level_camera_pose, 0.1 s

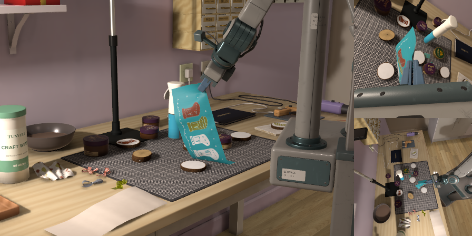R 77 273 1437, -37 71 60, 39 -47 79, 2. Camera 516, 0 25 97, 100 -1 0
R519568609463571560539453579002

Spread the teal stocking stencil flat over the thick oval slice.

R521565613462570560539453579004
